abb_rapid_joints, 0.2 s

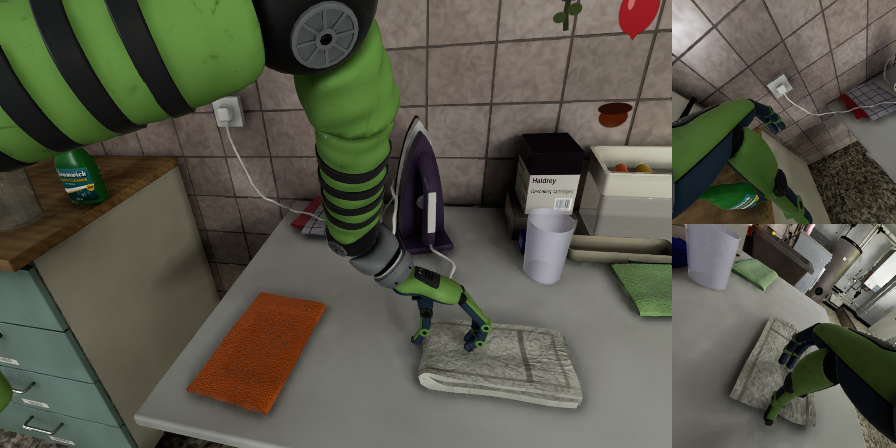R joints 59 56 22 101 56 -62 -33, 472 -675 770, 0 -12 -99, -2 -99 12, 70, tips 15 -1 145, 24 84 143, 6 84 143. L joints -41 40 -16 100 -56 28 72, 654 -24 1116, 0 0 -100, -100 0 0, 118, tips 15 27 141, 23 -110 144, 6 -110 144. Torso joints 582. Camera -40 -685 1290, 82 28 -49, 26 -96 -10
T_ROB_R: MoveAbsJ [59.4,56.2,22.2,100.9,56.0,-61.9,-33.5], vmax, fine, tool0;
T_ROB_R: g_MoveTo 70.0;
T_ROB_R: Set_thumb [15.2,-1.3,144.6];
T_ROB_R: Set_index [23.5,83.6,143.3];
T_ROB_R: Set_middle [5.8,83.7,143.5];
T_ROB_L: MoveAbsJ [-41.2,39.5,-16.1,99.6,-56.0,27.9,71.5], vmax, fine, tool0;
T_ROB_L: g_MoveTo 118.1;
T_ROB_L: Set_thumb [15.1,27.5,140.9];
T_ROB_L: Set_index [23.1,-110.2,143.8];
T_ROB_L: Set_middle [6.1,-110.3,143.7];
Set_torso [582.4];

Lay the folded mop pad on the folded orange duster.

T_ROB_R: MoveAbsJ [58.7,56.3,22.1,102.5,55.5,-63.5,-31.8], vmax, fine, tool0;
T_ROB_R: g_MoveTo 70.1;
T_ROB_R: Set_thumb [15.2,-2.1,144.3];
T_ROB_R: Set_middle [5.8,83.8,143.4];
